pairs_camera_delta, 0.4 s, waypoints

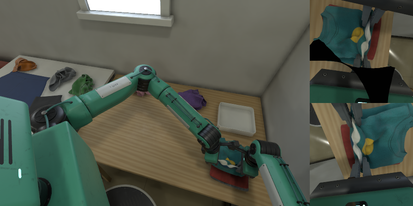R 380 296 732, -2 61 79, 35 -73 58, 8. L 285 269 759, 38 68 63, -36 73 -58, 7. Base. Camera 871, -5 -64 -77

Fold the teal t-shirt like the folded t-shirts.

R: position x=+5 y=-37 z=-13 rotation rx=+0.1 ry=+1.7 rz=+2.9 grip=-1 | L: position x=+4 y=-37 z=-14 rotation rx=+0.4 ry=+1.3 rz=+3.2 grip=-1 | base forward=+0 left=+0 turn_left=-0.1
